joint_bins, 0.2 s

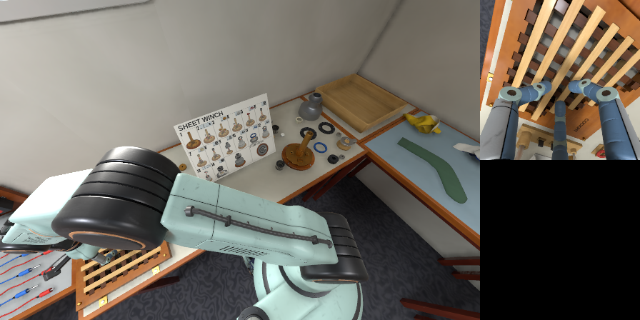R joints -59 48 75 -8 54 63, 295 530 76, -1 1 -100, 100 2 -1, 31, tips 0 -23 146, 20 11 146, -20 12 146. Torso joints 276. Base. Camera 35 176 693, 48 -27 -83, -48 -88 0

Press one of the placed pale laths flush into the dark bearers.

128 131 128 128 125 127 55 128 128 128 128 128 128 128 128 128 128 128 128 128
